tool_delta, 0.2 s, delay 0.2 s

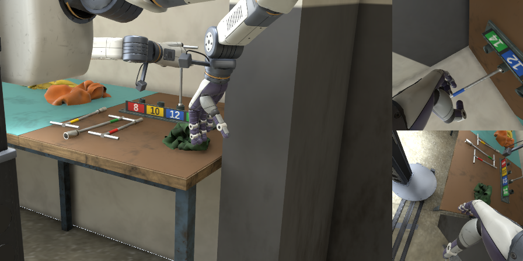R 43 337 1055, 25 92 -29, -56 39 73, 96, tips 15 -12 123, 21 106 124, 4 106 125, -13 107 122, -28 104 102. L -62 239 1522, 0 23 97, -100 -3 1, 20, tips 16 -22 107, 17 -72 108, 6 -43 73, -10 -40 63, -21 -39 57. Camera 439, 1 29 96, 100 -3 0

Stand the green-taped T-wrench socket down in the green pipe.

R500500500500500500500t500500500r500500500 L536540504508533510501t500500500i500500500m500500502r500500503l500500503
